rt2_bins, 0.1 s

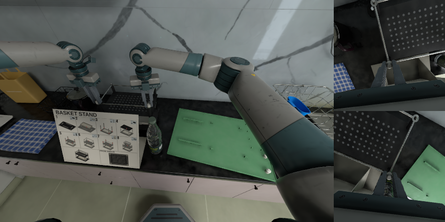R 615 100 1083, 0 0 -100, 17 -98 0, 20. L 640 388 1084, 1 0 -100, -18 -98 0, 20. Base. Head 0 46. Camera 138 3 1527, 69 0 -72, 0 -100 0

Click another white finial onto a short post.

0 128 128 126 128 128 128 255 128 128 126 128 128 128 255 128 128 128 128 128
